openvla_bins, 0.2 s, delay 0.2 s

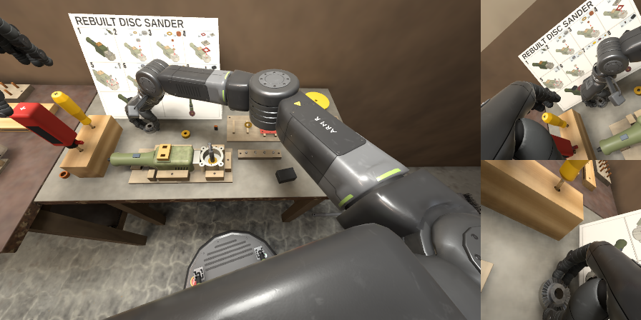R -326 -121 601, -3 50 86, -97 -21 9, 39, tips 15 17 124, 24 71 125, 6 71 125, -10 42 56, -22 42 51. L -330 -121 256, -4 50 87, 12 86 -49, 96, tips 15 12 123, 21 -106 124, 4 -106 125, -13 -107 122, -28 -104 102. Base. Head -17 53. Camera 487, 4 -50 -86

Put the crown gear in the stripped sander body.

148 127 102 128 128 128 62 128 129 128 128 128 128 128 128 128 128 128 128 128 128 128 128 128 128 128 128 128 255 128 128 128 128 128 128 128 128 128 128 128 128 128 128 128 128 128 128 128 128
